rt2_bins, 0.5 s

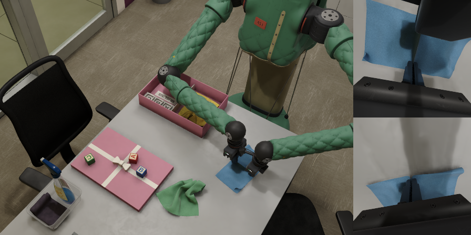R 723 174 777, 2 14 -99, -99 15 0, 3. L 738 269 778, -2 -14 -99, -99 15 0, 2. Base. Camera 1670 474 2324, -51 -34 -79, -56 83 1

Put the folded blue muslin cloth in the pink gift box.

0 128 127 162 130 128 130 255 127 128 163 128 128 130 242 128 128 128
